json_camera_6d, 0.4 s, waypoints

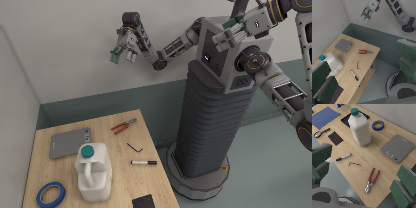R -174 -212 945, -20 97 -11, -78 -9 62, 112. L 212 -220 616, -69 19 70, 48 -60 64, 112. Camera 882, 3 -76 -65
{"right": {"position": [-0.174, -0.212, 0.945], "rotation": [-0.597, -0.208, -0.775, -0.776, -0.095, 0.624], "gripper": 0.112}, "left": {"position": [0.212, -0.220, 0.616], "rotation": [-0.543, -0.774, -0.326, 0.477, -0.603, 0.639], "gripper": 0.112}}

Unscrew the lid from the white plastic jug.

{"right": {"position": [-0.174, -0.207, 0.943], "rotation": [-0.588, -0.209, -0.781, -0.783, -0.093, 0.615], "gripper": 0.072}, "left": {"position": [0.205, -0.214, 0.617], "rotation": [-0.549, -0.765, -0.337, 0.469, -0.616, 0.633], "gripper": 0.072}}
